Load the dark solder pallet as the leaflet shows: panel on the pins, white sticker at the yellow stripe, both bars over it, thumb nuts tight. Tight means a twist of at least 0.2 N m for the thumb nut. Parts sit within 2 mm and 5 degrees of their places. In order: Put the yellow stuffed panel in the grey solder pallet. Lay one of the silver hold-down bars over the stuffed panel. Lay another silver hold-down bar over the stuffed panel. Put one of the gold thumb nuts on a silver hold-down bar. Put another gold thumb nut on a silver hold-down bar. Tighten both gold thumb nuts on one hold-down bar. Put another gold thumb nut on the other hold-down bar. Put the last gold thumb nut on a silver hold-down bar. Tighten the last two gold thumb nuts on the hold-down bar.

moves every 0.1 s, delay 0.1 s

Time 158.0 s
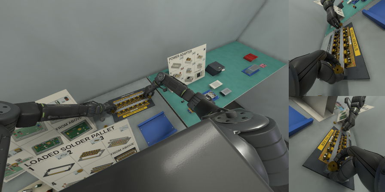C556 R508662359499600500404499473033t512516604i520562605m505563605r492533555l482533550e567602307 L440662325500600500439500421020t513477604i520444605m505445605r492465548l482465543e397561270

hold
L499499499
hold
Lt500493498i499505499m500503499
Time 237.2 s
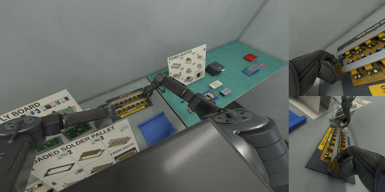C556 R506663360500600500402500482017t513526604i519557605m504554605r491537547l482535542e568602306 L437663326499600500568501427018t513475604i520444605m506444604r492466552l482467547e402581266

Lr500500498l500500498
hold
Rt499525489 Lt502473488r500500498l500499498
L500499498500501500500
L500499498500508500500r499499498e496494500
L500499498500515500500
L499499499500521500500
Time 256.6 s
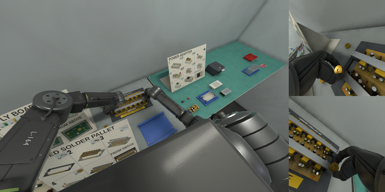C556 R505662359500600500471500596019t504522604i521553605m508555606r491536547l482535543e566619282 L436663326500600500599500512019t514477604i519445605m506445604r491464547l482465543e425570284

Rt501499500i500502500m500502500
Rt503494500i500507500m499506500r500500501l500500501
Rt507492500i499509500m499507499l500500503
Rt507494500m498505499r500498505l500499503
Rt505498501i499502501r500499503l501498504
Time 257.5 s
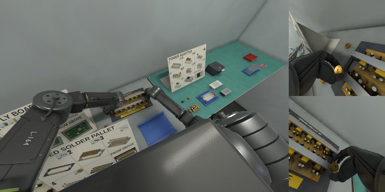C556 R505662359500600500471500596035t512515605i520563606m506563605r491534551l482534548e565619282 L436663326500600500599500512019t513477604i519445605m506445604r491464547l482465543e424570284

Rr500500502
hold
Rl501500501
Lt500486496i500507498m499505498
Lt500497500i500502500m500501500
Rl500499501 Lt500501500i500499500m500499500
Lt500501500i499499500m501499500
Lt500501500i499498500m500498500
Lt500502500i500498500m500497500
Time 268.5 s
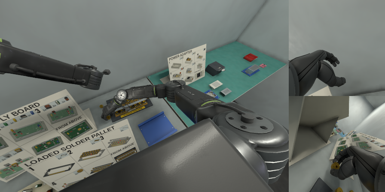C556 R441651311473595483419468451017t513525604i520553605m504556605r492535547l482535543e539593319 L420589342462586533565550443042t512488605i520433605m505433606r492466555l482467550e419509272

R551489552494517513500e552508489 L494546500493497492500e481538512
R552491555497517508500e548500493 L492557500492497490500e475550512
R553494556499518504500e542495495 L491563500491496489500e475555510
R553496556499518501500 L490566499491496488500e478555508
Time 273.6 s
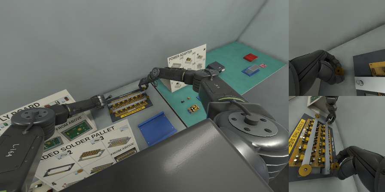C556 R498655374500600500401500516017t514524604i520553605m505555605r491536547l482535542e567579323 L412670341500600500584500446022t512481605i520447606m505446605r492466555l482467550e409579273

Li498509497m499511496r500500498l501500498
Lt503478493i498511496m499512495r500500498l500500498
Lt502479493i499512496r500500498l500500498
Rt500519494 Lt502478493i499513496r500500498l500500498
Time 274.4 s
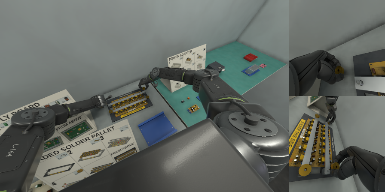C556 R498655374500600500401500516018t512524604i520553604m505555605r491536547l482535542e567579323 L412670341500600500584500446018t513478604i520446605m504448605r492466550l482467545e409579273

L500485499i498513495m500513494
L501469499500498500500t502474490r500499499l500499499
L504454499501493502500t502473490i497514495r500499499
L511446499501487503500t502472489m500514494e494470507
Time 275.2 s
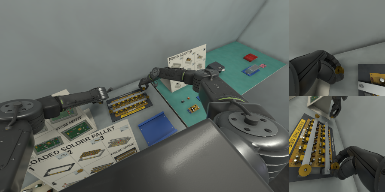C556 R498655374500600500401500516018t512524604i520553604m505556605r491536547l482535542e567579323 L418652342497600502591503460018t513477604i519446606m505448605r492464547l482465543e408568276

L531514500499485497500
L518511499499491498500
L508506498
hold
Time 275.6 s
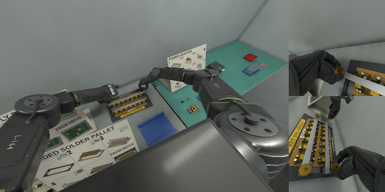C556 R498655374500600500401500516018t512524604i520553604m505555605r491536547l482535542e567579323 L428654342500600500597500476018t513477604i519446606m505448605r492464547l482465543e417570280

hold
hold
hold
hold
Re498511496
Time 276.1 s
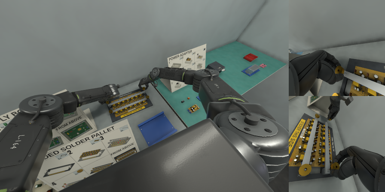C556 R498655374500600500401500516018t512524604i520553604m505555605r491536547l482535542e567579323 L429655342500600500597500478018t513477604i519446606m505448605r492464547l482465543e418571281

Re499518492
Re498524488
Rt502520493i498493498e497525487
Re495526487
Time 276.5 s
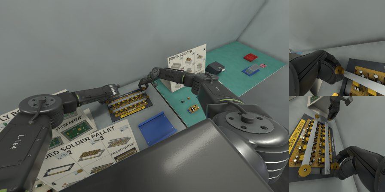C556 R497655374500600500401500515018t512524604i520553604m505555605r491536547l482535542e567583321 L429655342500600500597500477018t513477604i519446606m505448605r492464547l482465543e418571281

Re494523488
Lt501471488
hold
hold
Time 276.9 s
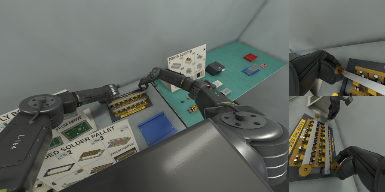C556 R498655374500600500401500516018t512524604i519553605m505556605r491536547l482535542e566590317 L429655342500600500597500477018t513477604i519446606m505448605r492464547l482465543e418571281

hold
hold
R500504497 L499503498
R501508495 L498508497
R501510495 L498510497
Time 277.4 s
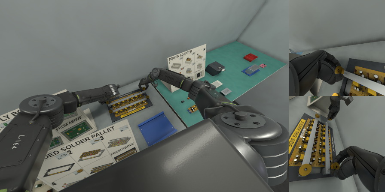C556 R498655374500600500401500516018t512524604i519553605m505556605r491536547l482535542e566591317 L429655342500600500597500477018t512477604i519446606m505448605r492464547l482465543e418571281

R500509496 L499509498
R500509498 L499509499
R500509498 L499509499
R500507499 L499508498
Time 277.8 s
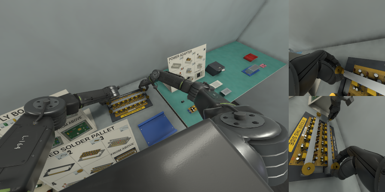C556 R498659373500600500401500516018t512524604i519553605m505556605r491536547l482535542e565592316 L429659341500600500597500477018t512477604i519446606m505448605r492464547l482465543e419573281

hold
hold
hold
hold
R500502499500501500500t501517495i500494499m500491497 L500502499t500485496i499508498m500508497
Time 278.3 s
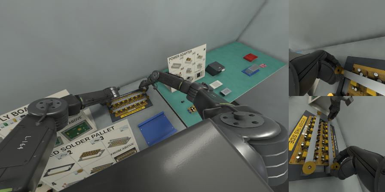C556 R498661373500600500401500516018t513524604i519553605m505556605r491536547l482535542e564593316 L429661341500600500597500477018t512477604i519446606m505448605r492464547l482465543e420575280

R500504499500505500500t500514496i500496499m500492497 L501504499500501500500t500499500i500501500m500501500
R500504499500522499500t500512496m500493497 Lt500501500i500499500m500499500
R500502499500541499500t500511497i499497499e516508488 L501502499500500500500t500501500i500498500m500498500
R500502498500556500500 L501502499500495500500t500501500i500498500m500498500
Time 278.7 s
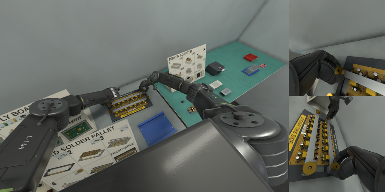C556 R498662373500600500402500521018t512524604i520553605m506556605r491536547l482535542e565593315 L429661342500600500597500477021t512480605i519445606m505446606r492464547l482465543e421576281

R500501498500564501500t501513496i499496499 L501501499500489500500t500502500i500497500m500498500
R500500498501568501500i499495499 L500500499501483500500t500506499i500493499m500492499r500501503l500500502
R500500498502571501500t503511497m499491497 L500499499501479500500t500504499l500501503
R501500499503574500500 L500499499501482500500t500502500r500502506l500502505
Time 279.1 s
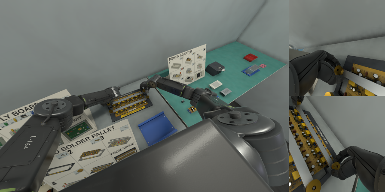C556 R498662373501600498432502573018t510525604i520554605m506558605r491536547l482535542e569598310 L429662342500600500599500485028t512482605i519441606m505443606r492464547l482465543e423577281

R501500499503574500500 L500499498500488500500m501498500r500500503
R501500499502564500500 Lr500500503l500500503
R501500499502550499500 Lr500500502l501500501
R501500499501531499500 Ll501500501
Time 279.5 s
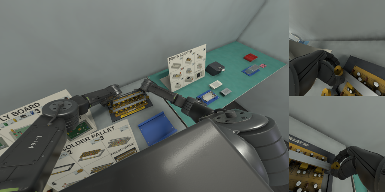C556 R498662373500600499492501600018t512525604i520554605m505557604r491536547l482535542e558608303 L429662342500600500600500501035t512484604i519437605m505437605r492465552l482467548e427579282

R502500499501517499500 Lr500501502l501500501
R502500498 Ll500500501
Rt501510497 Ll500500501
hold
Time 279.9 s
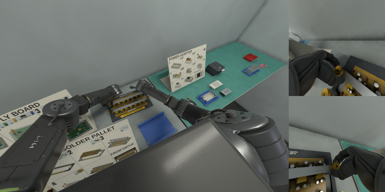C556 R498662373500600500526500596018t513525604i520554605m505557604r491536547l482535542e552610302 L429662342500600500600500502034t512484605i519437605m506437605r492466555l482467549e428579281

Li501500500
Rt500511497m500492498
Rt500508498i499496499m500494498 Lt501497500i500502500m500502500
Rt500503500i500499500m500498500 L499499499500501500500t501491500i500507500m500508500
R501500499499501500500t500499500i500501500m500501500 Lt500494500m500506500
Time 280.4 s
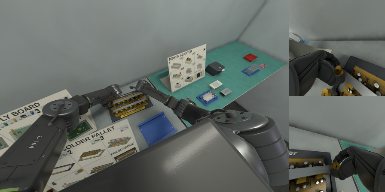C556 R498662373500600501528499596018t513524604i520554605m505557605r491536547l482535542e551610302 L429662342500600500600500502034t512484605i520437605m506438605r492466555l482467550e428579282

Rt500499500i500501500m500501500 Lt500495499i500502500m500502499l500500499
R500500499500498500500t500498500i500502500m500502500 Lt501491498i499501500m500501499r500500498l500500498
R500500499500478500500t500498500i500502500m500502500 Lt501488497i499502499m500502499
R500500498500456500500t500495500i500506500m500505500r500499501l500500501 L499499498500504500500r500500497l501500498
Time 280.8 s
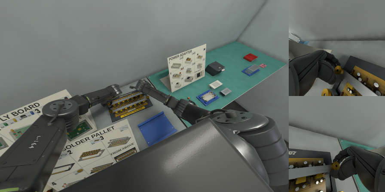C556 R498662373500600500527500596023t513522604i520557606m505559605r491536547l482535542e551610302 L429662342500600500600500501023t513478604i519443605m506443604r492466554l482467549e427579281

R501499497500438500500t500495500m500503500e549481510 L499499498500522500500t501487497i500504499m500505499l501499498e481489498
R501499497500429500500r500498505l501498504 L499499498500544500500r500500498
R501498497500425501500r500499504l501497504 L499499497500561500500r500500498l500500498
R501498498500424501500l501499504 L499499496500570499500r500500498l500500498e443488476
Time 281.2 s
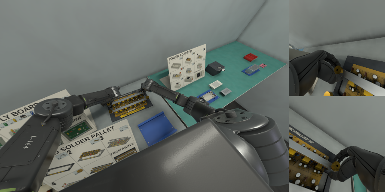C556 R497663373502600499466501594032t513517604i520562606m505562605r491534550l482534545e562606304 L429662342499600500597501476020t514477604i520445604m506444604r492466552l483466546e423577281

R502497500500427502500r500500502l500500503 L499499495500572499500r500500498e445491472
R503496503501430502500 L499499496500571499500t499488497r500500498l500500498e452490473
R501495504501442503500r500500502 L499499496501571499500t498488497l500499498
R498495503501454504500l500500501 L499499496501572500500
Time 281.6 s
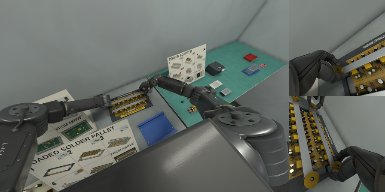C556 R499663373503600499410503543033t513517604i520563606m505562605r491534553l482533549e568595312 L429662342500600499555500416020t515477604i520444605m506444605r492466549l482466544e407573274

R497496500500470503500r500500502 L499499497501563499500t497489496r499499499e479487487
L499499498501549499500
R499498499l501500501 L499499499501531499500e496495498
Rr500500501
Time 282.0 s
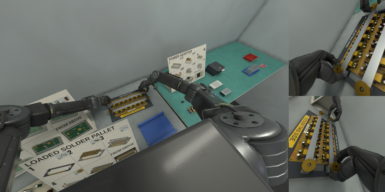C556 R498662373500600500401500513033t513517604i520562606m505562605r491534555l482533549e563594316 L429662341500600499499499400020t514476604i520444605m506443605r492466548l482465543e399568270

Lt498490497i499505499r500499499l500499500
hold
hold
hold
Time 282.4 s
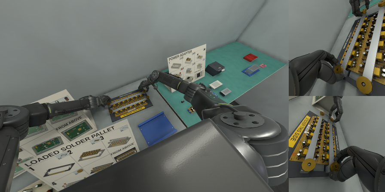C556 R498662373500600500401500511033t513517604i520562606m505562605r491534556l482533550e562594316 L429662341500600500485500401020t514476604i520444605m506444605r492465547l482465543e399568269

Rt500501500i500497500m500499500 L499499499500501500500t498491498i500503499r500499500
R500499499500501500500t500507500i500494500m500493500 Lt499496499i500501499m500502499
Rt500510500i500494500m500490500 Lt500501500i500499500m500499500r500501500
Rt499504500i500494500m500496500 L500499499500497500500r500501500
Rt500498500i500494500m500495500 L501499499500478500500t500501500i500498500m500498500
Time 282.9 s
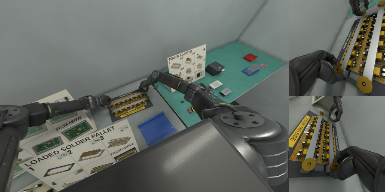C556 R498662373500600500401500512023t513521605i520557606m505555605r491534556l482533550e562594316 L429662342500600500484500401022t514478604i520443605m506443605r492465547l482464543e399568270

R499499498501504500500t500505498i500498499m500499499 L501500498500456500500t499502500i500498500m500497500e503524493
R501499499501523500500t501511498i499497499m500497499r500500498l500500498 L500499498500438500500t500503500i500496500m500496500
R501500497500544499500t501517496i499497498m500497498e524509485 L500498498500429501500t499504500r500500502l500501501
R501499496500561500500t502515497i499496499r500500497e521521475 L501498498501426501500t499504500m500498500l501502502
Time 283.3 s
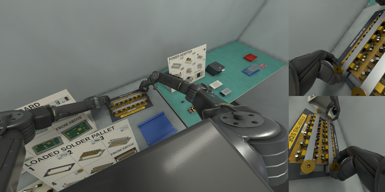C556 R499662373501600500401501517021t513520604i520554605m505554605r491534555l482533550e564594316 L429662341501600499518499402027t514480604i520441605m506440605r492465547l482464543e400573268

R499499496500569501500i499493498m500494498l501500498e509531469 L502499498500424501500r500501504l500501502
R499498498502573502500m499492498r500500498 L502500498500424501500i500499500l500501505e556519527
R499498499503575501500t503510497m499490497r500500498l501500498 L502501498499426501500l500501504e565507532
R499498500503576501500r500500498l500500498 L501499498500439501500r500500502e559496531
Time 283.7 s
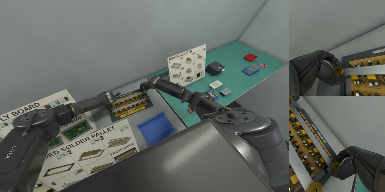C556 R498662372501600498440502580018t512524604i520554605m505556605r492534552l483533547e568601308 L429662342501600500588499452033t513483604i520438605m506438605r492466552l482467547e410581273

R500498500503575500500 L500498498500454502500l500500502e550491525
R500498500502563500500t502511497i499495499r500500498l500500498 L499496499500472502500r500500502
R500498500502547499500 Lr500500502
R499498500501528499500
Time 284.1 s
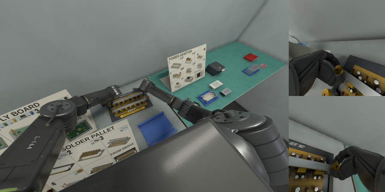C556 R498662373499600500510501600019t513523604i519553605m505555605r492534550l482533545e556610301 L429662341500600500600500499033t513483604i520438605m506438605r492466554l482467550e426579281

Rt501512497m500493498r500501498l500501499 Lr500500501
R500499499500506499500 Lr500500501
hold
Rt501509498i500498499m500495498r500501499l500501499
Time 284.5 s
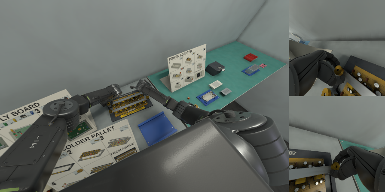C556 R498662373499600500527500596019t513522604i519553605m505555605r492534548l482534544e550612300 L429662342499600500600501501033t513483604i520438605m506438605r492466555l482467550e428579282

hold
hold
Rr499501500
hold
R500499500
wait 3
R500499499500501500500t500505499i500499500m500497499 Lt500495500i500504500m500505500
Rt500501500i500501500m500500501 L500499499501501500500t500490500i500510500m500510500
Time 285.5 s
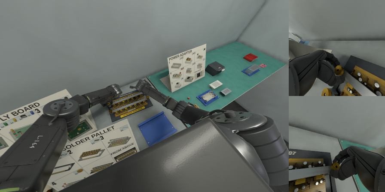C556 R498662374500600500528500596019t513522605i520553605m505554605r491536547l482535543e549612301 L429662342499600500600501501033t513483604i520438605m506438605r492466555l482467550e428579282

Rt500499500m500501500 Lt500498500i500500501m499500500
R500499499500497500500t500499500i500502500m500502500 L500499499t500494499i500501500m499501499r500500498l501500499
R500499499500478500500t500498500i500503500m500503499 Lt501490497i499502499m499503498l501500498
R500499498500456500500t500498500i500503500m500503500 L500499499500504500500t501489497r500500497
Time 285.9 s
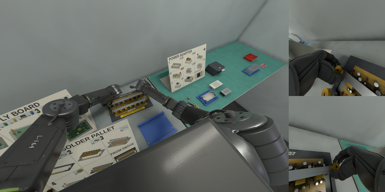C556 R498662374500600500528500596023t512520605i520554605m505556606r491536547l482535543e549612300 L429662342499600500600501501024t513479604i520442605m505442605r492466555l482467550e427579282

R501499498500438500500t500495500i500506500m500506500r500500501l500499503e550481511 L499499499500522500500t501489497i500504499m500505499l500500498
R502499497500429500500i500506500r500498505 L499499498500544500500r500500498l500500498
R502499497500425501500t500498500r500499504l501499505 L499499497500561499500r500500498
R502499498500424501500 L500500496500570499500t500489498r500500498l500500498e444487477
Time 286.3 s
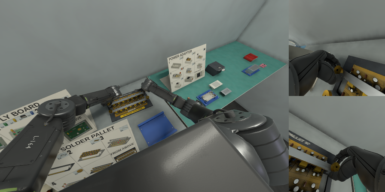C556 R498662373501600499475501597032t512516605i520560605m505562606r491535549l481534545e561608303 L429662342499600500599501483020t514477604i520445604m505444604r492466552l482467547e423577281

R502498501500426502500r501499503l500500502 L500499496500572499500t499489497i499503500r500500498e446489473
R503496503501429502500l500500501 L500499496500573500500r500500498l500499498e452489473
R501495504501441503500r500499503l500500501 L499499496500573500500r500499498e460485477
R498495502501454504500l501499502 L499499496500573500500l500499498e469485482
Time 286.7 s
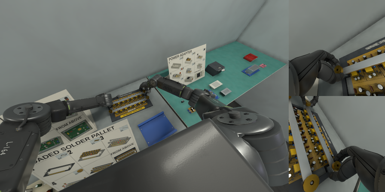C556 R499663373503600499414503550034t512515605i520562605m505563606r492534553l482534548e567598311 L429662342500600500562500421019t515476604i520444605m505444604r492466550l482466545e407573274

R497495501500471503500l500500501 L499499497500562499500
R498496500500485502500l500500501 L499499498501548499500
R499498499 L500499499501529499500t498490498i500504499m500506499r500499499
hold
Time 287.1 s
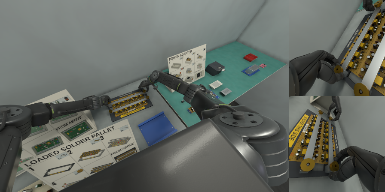C556 R498662374500600500401500512035t512515605i520563605m505563606r491533555l482533550e562595315 L429662342499600499498499400019t514476604i519444605m505444604r492466548l482465543e400568270

L500499499
hold
L500499498500501500500
hold
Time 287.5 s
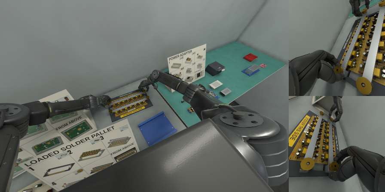C556 R498662374500600500401500511035t512515605i520563605m505563606r491533555l482533550e561595315 L429662342500600500485500401019t514476604i520445605m505444605r492465547l482465543e399567270

hold
R501499497500501500500t500503500i500499501m500497500 L500500499500501500500t498492497i499503499m500504498r499499499
R501499496t500509500i500493501m500492500 Lt499497499i500501500m500502499r500499500
R501499496t500506500i500489500m500492500 Lt500501500i500499500m500499500r500501500
Rt500506500i500493500 L500499498500497500500t500501500r500501500
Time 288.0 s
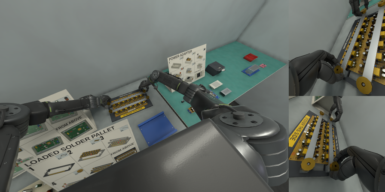C556 R498662374500600500401500511029t513519605i520561606m505559606r491533555l482533550e562595315 L429662342500600500484500401020t514477604i520444605m505444605r492464547l482465543e399566270

Rt501503499i500498499m500499499 L500500498500479500500t500502500i500498500m500498500
R500499498500504500500t501508498i500498499m500498499r500500499l501500499 L500500498500457500500t500502500i500497500m500497500
R501499498500522499500t502513496i499495498m500496498r500500498l501500498 L500500497500439500500t500505500i500495500m500495500r500500501l500500501e511532497
R501499497500542499500t502514496i499494498m500495498r500500497e523507486 L500499498501431500500t499505500l500500502
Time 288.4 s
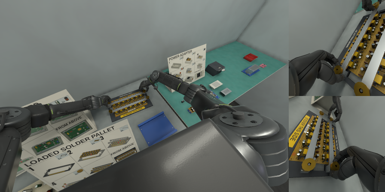C556 R498662373500600500401500512022t512521605i520555605m505555605r491533555l482533550e562595315 L429662342500600500500500400025t514479604i520442605m505441605r492465547l482465543e399569269

R501499496500559500500t502514497i499493498m500494498l500500498e523516478 L501498498501427500500i500497500r500501505l500501502
R500499496501568501500t502512497r500500498l500500498e512526472 L502498499501425501500m501499500r500501504l501502505
R499498497502572502500t503512497r500500498 L502499498500424501500e555521525
R499498498503575501500t504512497m500493497r500500498l501500498 L502500497499426501500r500500502l500500503e563511530
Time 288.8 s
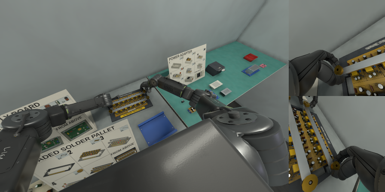C556 R499662372502600498425503566020t510523604i520555605m505556605r492533552l482533547e569599310 L429662342501600500575500434033t513484604i520438605m505438605r492466552l482467547e406578271

R498498499503576501500 L501500497499437501500l500500502e560500529
R499498500503575500500m500492497r500500498l500500498 L500498498500452501500r500500502e551493525
R499498501502564500500 L499497499500471502500
R499498502502549499500 L499497500500485501500r500500502
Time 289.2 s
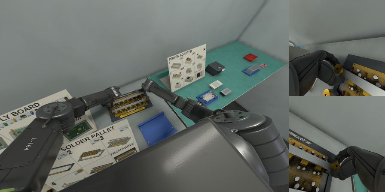C556 R498662373500600499493501600019t512523604i520554605m505555605r492533550l482533545e560609301 L429662341501600500600499493034t513484604i520438605m506437605r492466554l482467550e423580280

R498498501501530499500r500501499l500501499 L499498499
R499498501501516499500
R499498500
hold
